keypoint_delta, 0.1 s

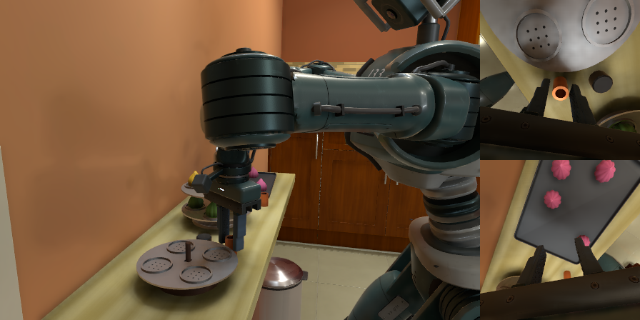R -3 206 1090, 1 100 -1, 86 0 50, 46. L -15 300 660, -1 100 2, -66 -2 75, 32. Base. Camera 1188, 0 21 98, 100 -1 0

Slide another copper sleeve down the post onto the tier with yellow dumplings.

L500500500508500490492500510 B500500500
